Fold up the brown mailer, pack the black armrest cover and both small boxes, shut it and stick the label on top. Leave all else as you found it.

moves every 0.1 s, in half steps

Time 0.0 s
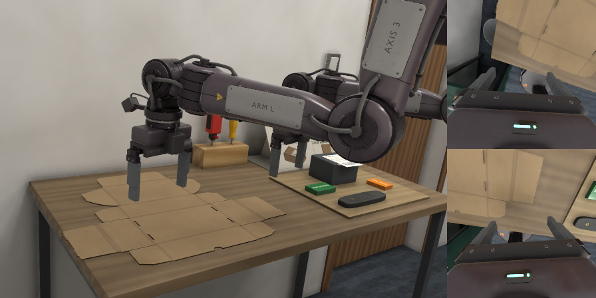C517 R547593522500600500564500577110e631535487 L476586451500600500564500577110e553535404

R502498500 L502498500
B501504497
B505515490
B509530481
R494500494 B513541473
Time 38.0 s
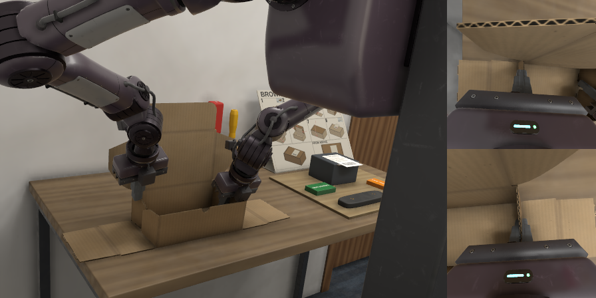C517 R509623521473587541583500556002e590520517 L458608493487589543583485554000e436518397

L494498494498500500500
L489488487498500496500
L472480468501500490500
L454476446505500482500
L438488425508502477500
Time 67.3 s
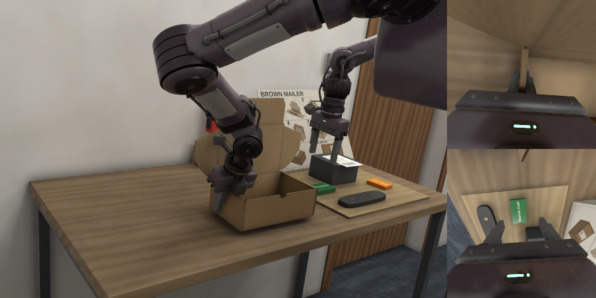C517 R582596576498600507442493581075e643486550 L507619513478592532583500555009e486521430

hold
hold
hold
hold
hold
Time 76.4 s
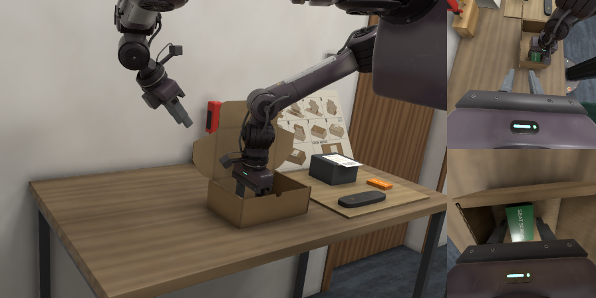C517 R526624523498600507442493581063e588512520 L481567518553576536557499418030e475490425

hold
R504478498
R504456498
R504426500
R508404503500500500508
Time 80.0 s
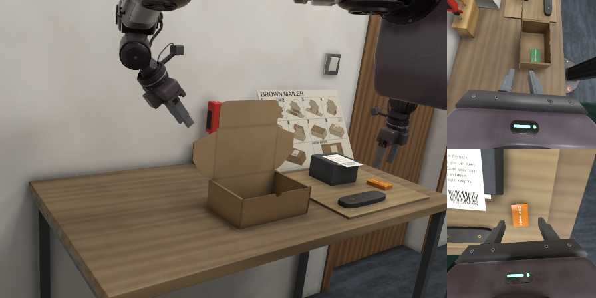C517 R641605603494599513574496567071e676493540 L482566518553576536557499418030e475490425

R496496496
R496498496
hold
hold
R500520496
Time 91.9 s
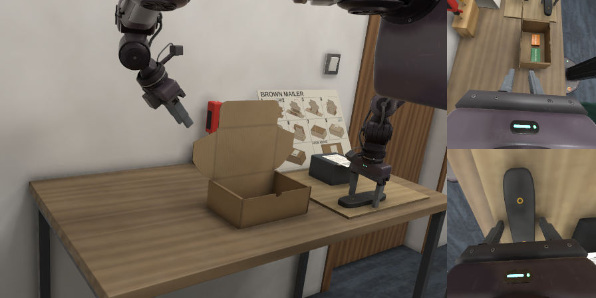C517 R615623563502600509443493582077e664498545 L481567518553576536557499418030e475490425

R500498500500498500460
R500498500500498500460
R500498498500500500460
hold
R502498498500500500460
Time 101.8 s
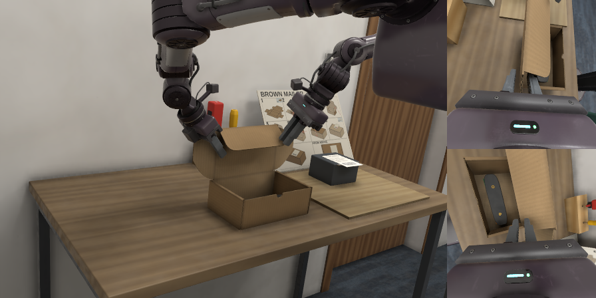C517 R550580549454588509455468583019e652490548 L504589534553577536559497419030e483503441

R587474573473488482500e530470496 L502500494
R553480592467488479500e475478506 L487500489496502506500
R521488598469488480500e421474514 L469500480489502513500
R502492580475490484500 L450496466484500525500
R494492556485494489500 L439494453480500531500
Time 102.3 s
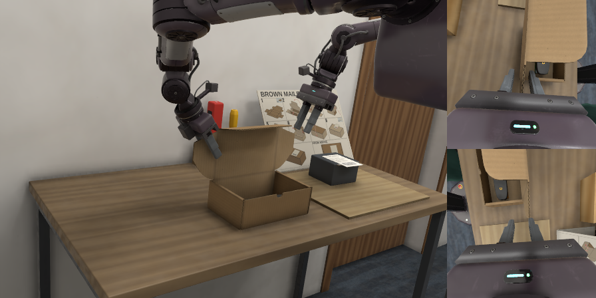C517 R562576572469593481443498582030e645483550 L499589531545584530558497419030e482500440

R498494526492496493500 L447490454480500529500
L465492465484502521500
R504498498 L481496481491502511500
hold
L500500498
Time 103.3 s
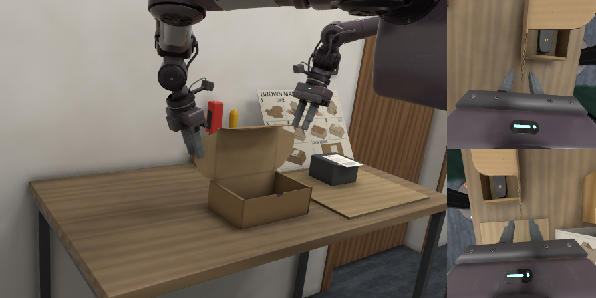C517 R562576576473593477442503581030e639483550 L489588523531593519558497419030e481494441

hold
hold
L502498498500500502500
hold
R498508494 L502498496500500500500
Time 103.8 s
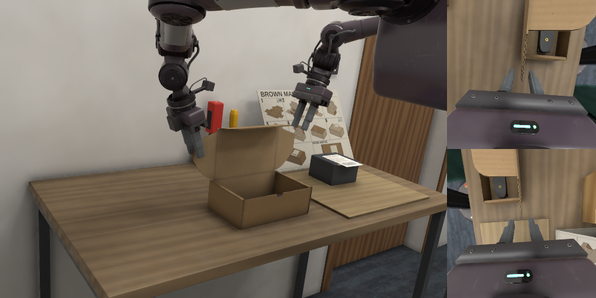C517 R562576576473593477442503581030e639483550 L489588524530593519558497419030e481494441

R489530487 L502498494
R483548481500500500482 L500500494500500500481
R480554478 L500500494
R485544483500498500470 L502498494500500498469
R495522490
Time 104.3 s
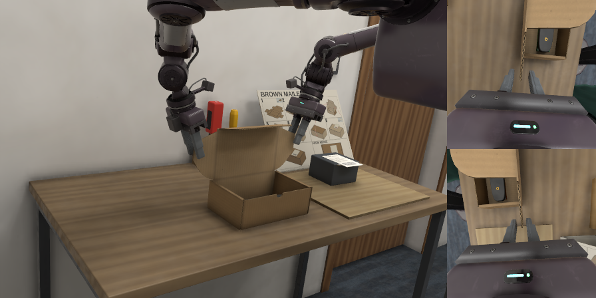C517 R557587572473593477441503581013e634489549 L489588523531593519558497419030e481494440

R500502496500500500500 L502498496
hold
R502498496
hold
hold
hold
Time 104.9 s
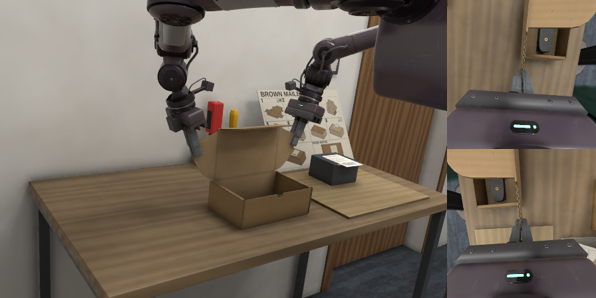C517 R557588572473593477441503581002e634490549 L489588523531593519558497419002e480494440

Re492518497
R502498494500504500500 L504498494500496502500
R509498487504518502500 L511498489502484504500
R514498477506534502500 L517500481504466504500e485508455
R517498465504556502500 L528498474502442502500e482510442
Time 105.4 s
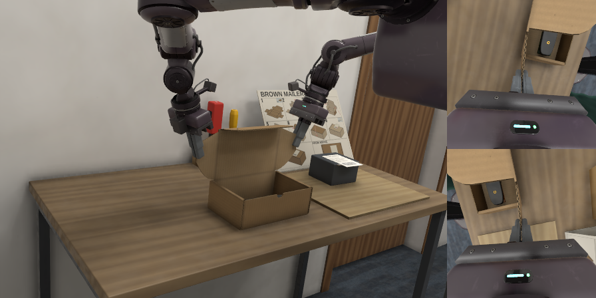C517 R559588569468594485458500591002e642492549 L492588520525593526573500432002e478495433

R513498457502576502500 L536500473500424500500
R508500452500588502500 L544500477502414500500
R500500450502592504500 L550500482502408500500
R490502449502594504500 L553502490504406500500
R484504451502592506500 L552504498504408500500e515528539
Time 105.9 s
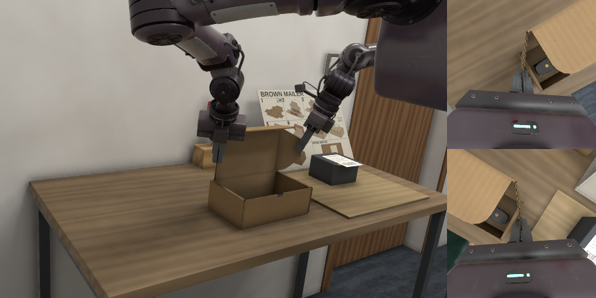C517 R560588556466593517541498591002e655500546 L504588515494592538599502510002e477502422

R477504454502588506500 L550506508506412498500
R477506460505578510500 L545508510512420501500
R485514465517558519500e460536493 L538514503523438508500
R494522467524538526500e489528491 L533522494533460515500
R502524472528518526500e506516494 L525524488533482519500e506514498
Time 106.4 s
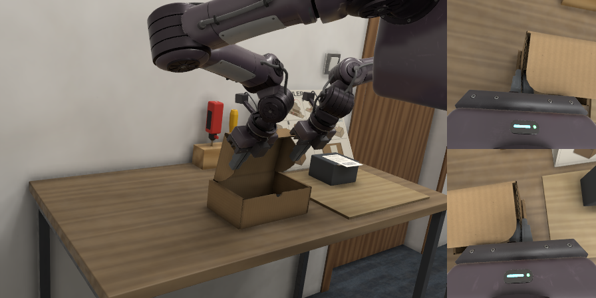C517 R556592547468582548584501554002e646509545 L514592516464582545577498564002e483512433

R506524476526504522500e504494502 L519524485529496518500e498486504
R508524481525500518500e479470512 L513524487527502518500e496464528
R507524485527498518500e441458515 L511524489525502518500e506456557
R505526490527496518500e411462509 L507524490525502518500e526458584
R504520494523496514500 L505520492521502518500
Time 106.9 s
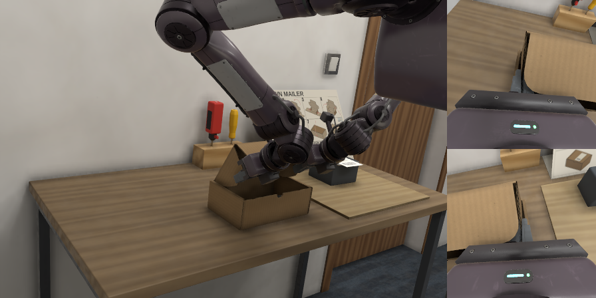C517 R558598543456561566585504553002e635503547 L517598513451560563577496564002e485504444

R504514496513496507500 L502512496511502511500
R500508496508498505500 L502508496508502507500
R493510489506498504500e497534490 L502506496506502506500
R493510491506498504500e529570484 L502506498506500506500
R506506498508496503500e535570483 L504506500506502504500
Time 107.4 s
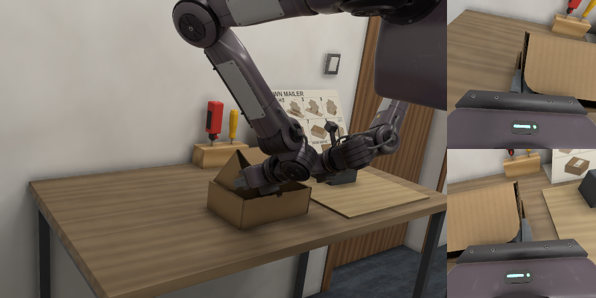C517 R558601542452552571585505553002e626507544 L517601512448552567577495564002e491502455

R508502501
hold
L500498500500500500500
R500500498500500500500
hold
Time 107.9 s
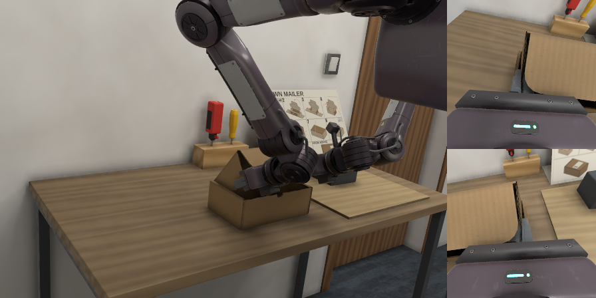C517 R559601542452552571584504554002e628512543 L517601512448552568577495563002e492502457

hold
hold
L500498498500500500518
hold
hold
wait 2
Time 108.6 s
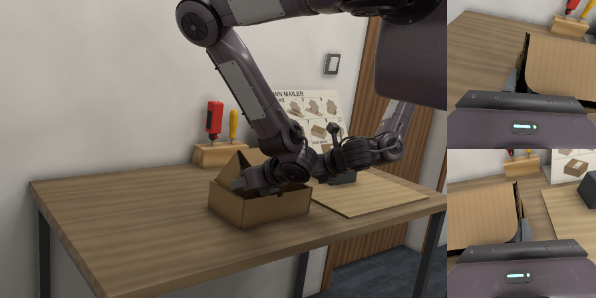C517 R559601543452552571584504554002e629512543 L517601513448552568578495563020e492502457

hold
L500500498
L507506487490502495500
L514510471477504486500
L506498452471508482500
L489480439469514482532
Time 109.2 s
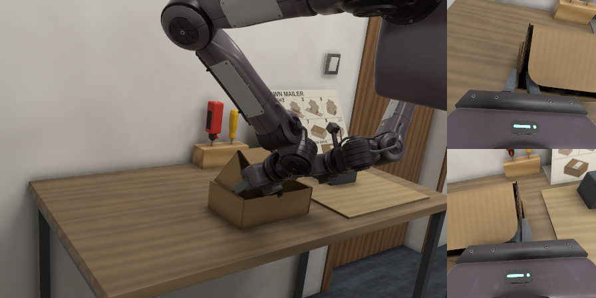C517 R559601543452552571584504554002e628512543 L519602508453562562579497562020e485503446

L481448454471530490500
L482418479474552500500e451428388
L492402501471570506500e465440385
L501402514469578506500e482444418
L516420531469582506500
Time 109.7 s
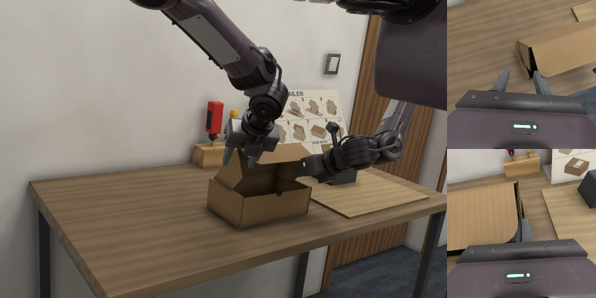C517 R558600542452552570584505553002e630512543 L514584501481581556597508521051e474487417

L534438549469584506500
L546452560468584504500
L549458564468582504500e532450609
L551478564471574506500e548460626
L565496565476564504500e562478629
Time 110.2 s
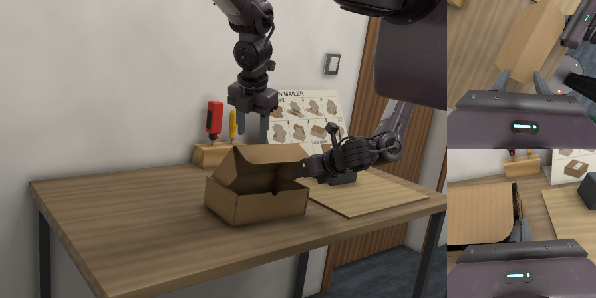C517 R558601542453552571584503554002e628512543 L523570515512594531583508444052e480473440

L568524557480550502500e565502615
R504500500500500502518 L559550547486534503500e565526597
L536560527494518502500e547532564
L513554507e524528530
R502498498 L498532498502500500500e509520511
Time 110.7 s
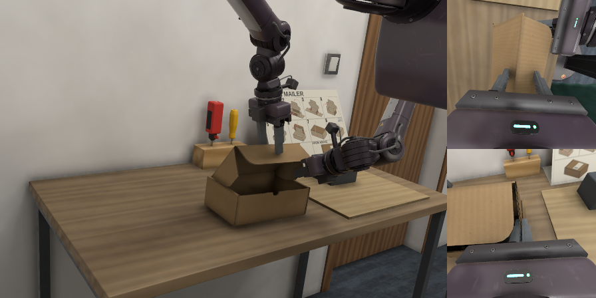C517 R558601543452552571584503554002e628512543 L537582528518598512558499419052e493478461

Le502512502
R502498498498500502500
hold
hold
hold
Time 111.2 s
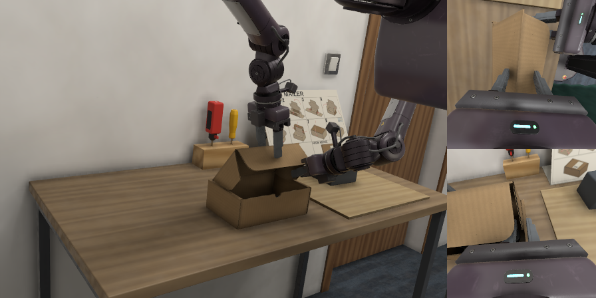C517 R559601543452552571584504554020e629512543 L536584527517598512558500419052e493479461

hold
hold
R498500496
hold
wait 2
R507506483489498491500
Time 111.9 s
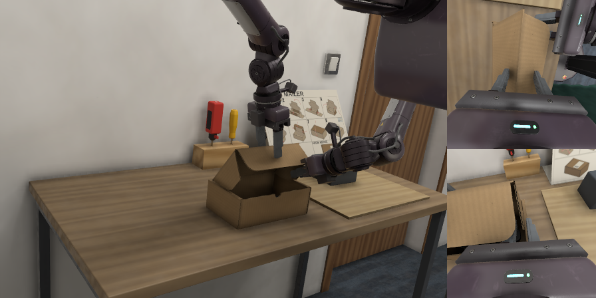C517 R558601543452552571584504554020e629512543 L536584527517598512558500419052e493479461

R518510471477498482500
R544500477474498478500 L502500498
R559486489476492478500
R556474508488474477500
R544468525500454474500 L502500496500502500497
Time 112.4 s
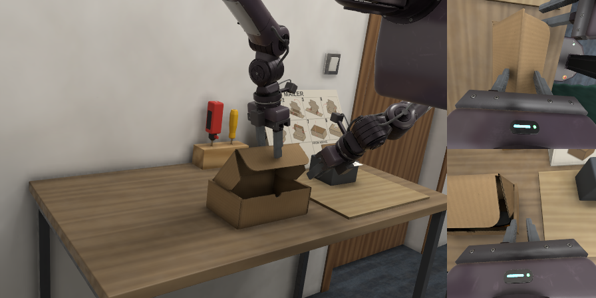C517 R570599540458574553576496565020e661512541 L536584527517598512558500419052e493479461

R530468532506438470500 L498506496502502502500
R522472530509430467500e546438502 L494512496504504502500
R520472528509426465500e528440504 L495518492506502504500
R520472528507426464500 L499522490510500507497
R522472530507426462500 L501524490513500509496
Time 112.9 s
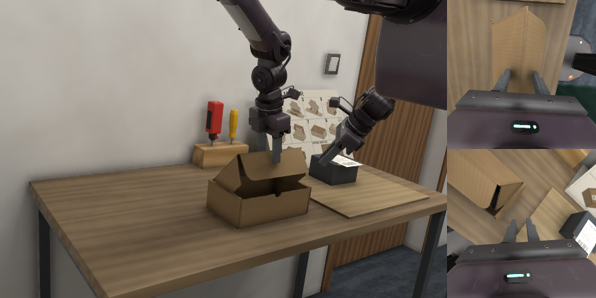C517 R576591549455585529514475596020e674496540 L536588526513598518557508418046e493480460

R522472530509426463500 L501524492515500509500
R522472530509426465500 L498522496515500509500
R522474530509430467500e473466516 L498518498513500509500
R516478523506446472500 L498510500508500507500
R511484517506464480500
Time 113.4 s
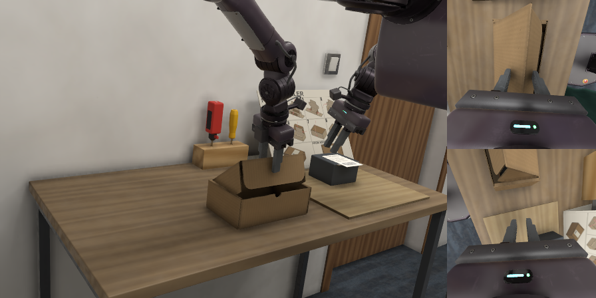C517 R582584557469594512450473583020e672487543 L536592526506596528555520419046e492483459

R506494506503482490500
L498500498
R500498498
R498498498500500500500
hold
L498502498504500500500
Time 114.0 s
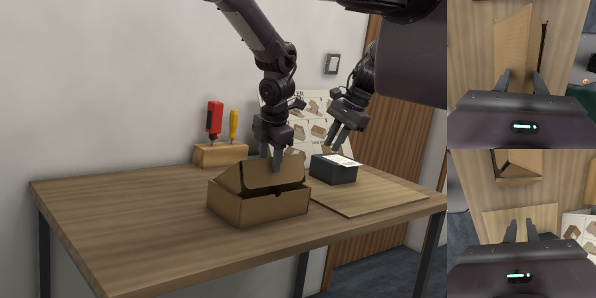C517 R582584558471595511445474580020e670486544 L536592526506596528555520419046e492483459

L500508494513500507500
L505518490521500516500
L509526489525500518500
L509528489527500516529
L507526488523500514500
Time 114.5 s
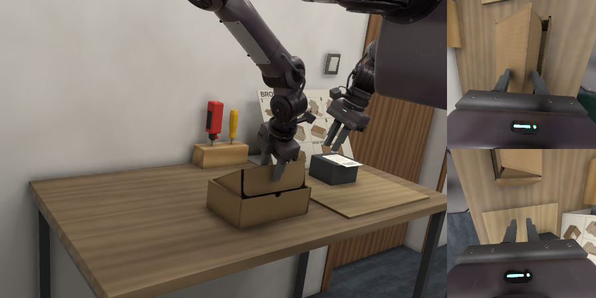C517 R582584558471595511445474580020e670486544 L538597525494589545552542425046e492487459

L507524487515500509500e497540492
L514518477498500500500e489540483
L521510467483500489500
L518514469477500482500
L514526475475500482500
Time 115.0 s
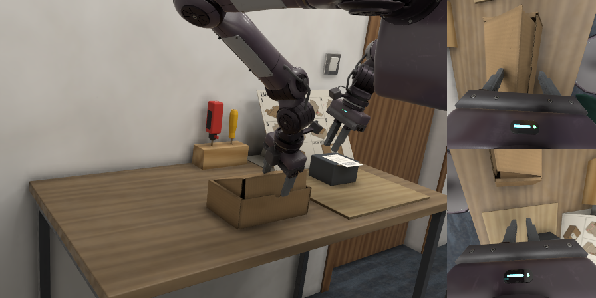C517 R582584558471595511445474580020e670487544 L541601520495590544552540425075e490494456

L509532485475500484500
L507530490479500486500
L502524494489500491500
L500518496
L500510496
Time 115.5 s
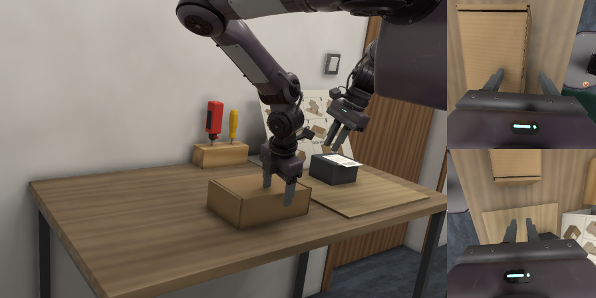C517 R582584558471595511446474580020e670487544 L543608517506596529556521420075e492498457

L500504496
hold
L500502496498500500500
hold
hold
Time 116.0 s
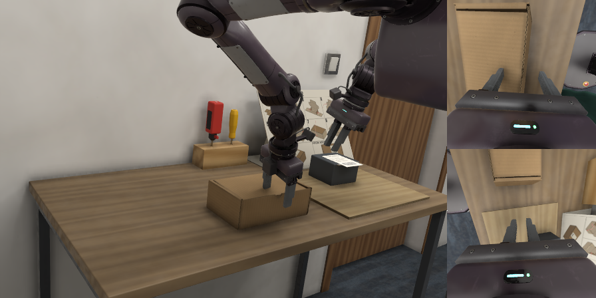C517 R582584558471595511446474580020e670487544 L543609517505596529556521420075e492498457

R511500509508500503540 L496486496
R528502524516502505500 L489468491
R551506546525506508500 L463450483e470460472
R567508565535508513500 L436444469502500502500e458452451
R578508576541508515500 L409448457502500504500e447450428
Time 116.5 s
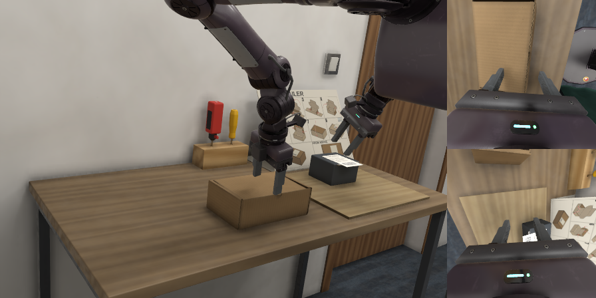C517 R595586570465588533452453574057e682488537 L532598512505596529555522420075e486491451

R582508581545508518500 L392456449502500504500e451454412
R582506581545508516500 L386458449
R578506574541508513500e524502478 L386460449502500502500e462482391
R560502555531506510500e513504483 L387462451502500504500e472488392
R535498535521504508500e507510490 L397466454
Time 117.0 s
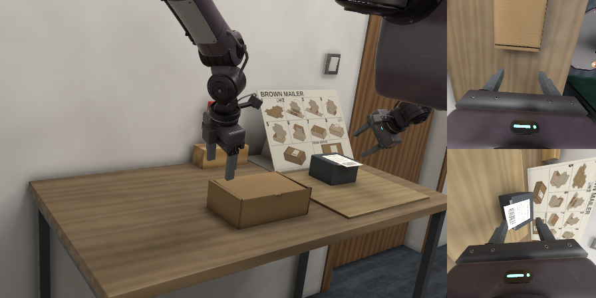C517 R614588589459567562463426556060e695489526 L502587499502595531555525420075e474482422

R519502514510502505500e502508496 L425474464500498502500
R506498504 L454482476500498502500e497502460
R502498500502500500500 L479492488500500502500
L492498495
hold
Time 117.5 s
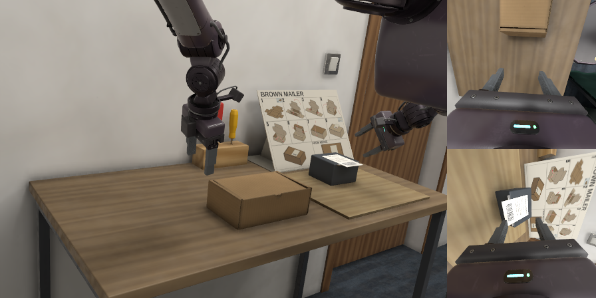C517 R615588591458564564465423553060e696489525 L493584495500595531555525420075e473481411

hold
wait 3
L498500498
hold
hold
hold
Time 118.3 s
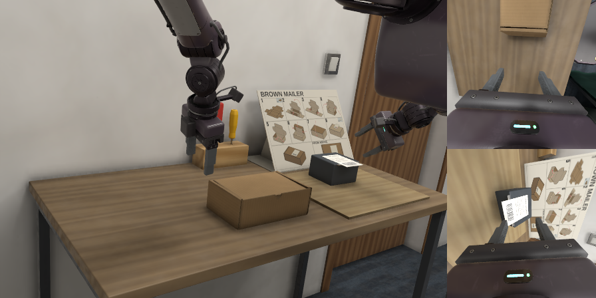C517 R615588591458564564465423554060e696489525 L492584495500595531555525420075e473481411

R496526504
R491554511500502500500
R486566521
R482562527
R484536523
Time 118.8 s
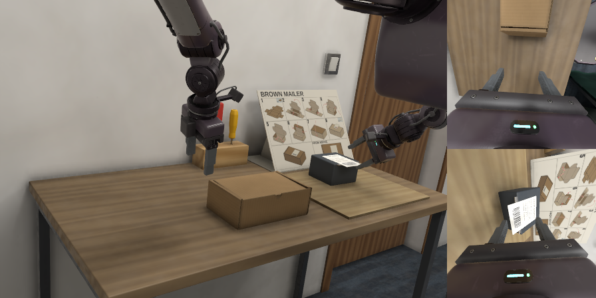C517 R612601596459564564465423554060e686496533 L492584495500595530555525420075e473481411

R489508515
R496496506
hold
hold
R500498500500500500460
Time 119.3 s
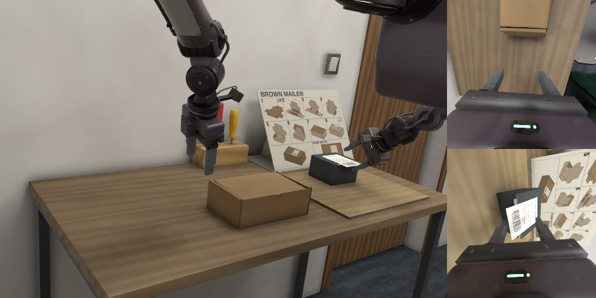C517 R611602598459564565465423554060e684497535 L492584495500595531555526420075e473481411

R500498500500500500460
R500498498500500500460
R500498498500500500460
R496492506502500502461
hold
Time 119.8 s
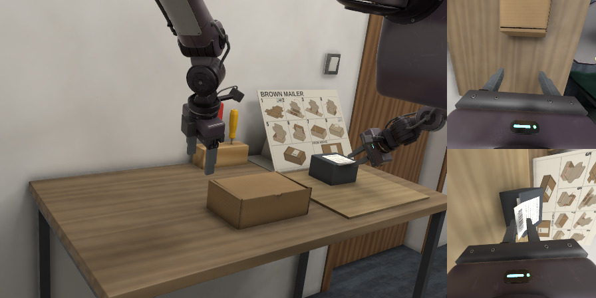C517 R612603596459565564465424555021e684497534 L493584494500595531555526420075e473481411

hold
R493502508
hold
hold
hold
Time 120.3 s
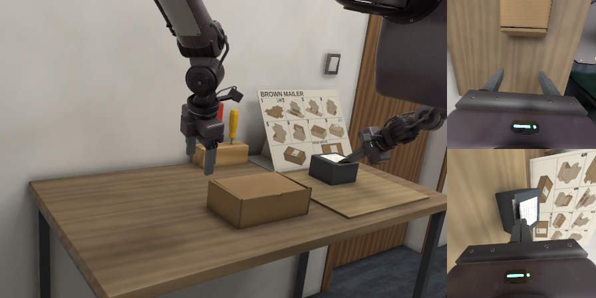C517 R610602598458564565466423554000e684497535 L492584495500595531555525420075e473481411

L500498498
hold
R504504494
R509504489
R516496477498500498500
R523484462
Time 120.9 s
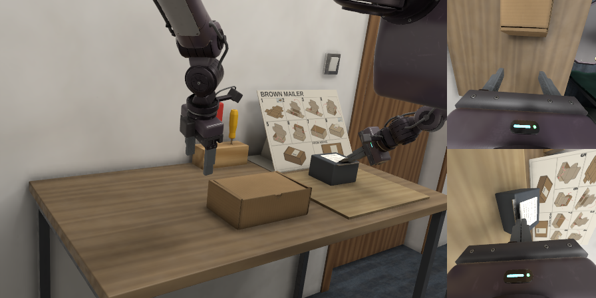C517 R611601597458563565466423553000e685497534 L492584495500595530555525420075e473481410

R523454458
R510418475
R484416475
R453440462
R426468448
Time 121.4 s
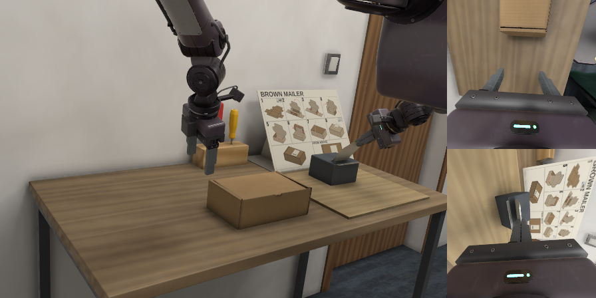C517 R610585587459564564465423554000e695490526 L493584494500595531555526420075e473481411

R411488435
R405496426500498500500e446520546
R404496424
R404496424
R404498422
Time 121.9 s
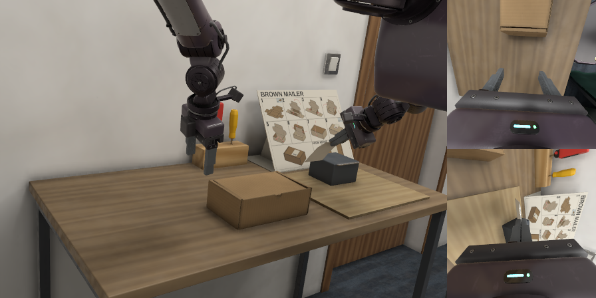C517 R584583568458564564465423554000e681496537 L492584495500595531555525420075e473481410

R403498426500498500500
R403498426e405538533
R405498426e404546523
R406498424
R406498424500498500500
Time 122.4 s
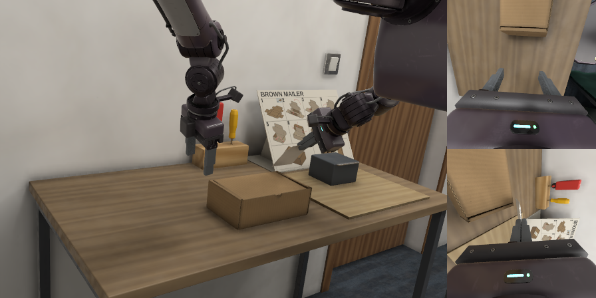C517 R557583548458564564464423553000e656508544 L492584495500595531555525420075e473481410

R407496427
R421498438
R443498453
R468498471
R489498489
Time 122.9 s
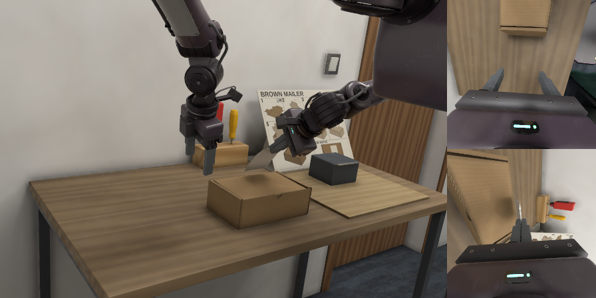C517 R538583534457564563464424553000e638522539 L492584494500595531555525420075e473481410

hold
hold
hold
hold
hold
R506500502
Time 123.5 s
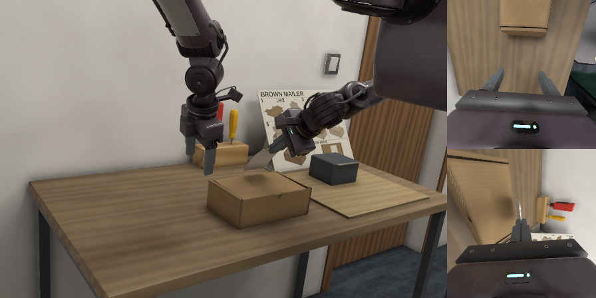C517 R538583533457564563464424553000e638522539 L492584495500595531555525420075e473481410

hold
hold
hold
R502510500
R502520500
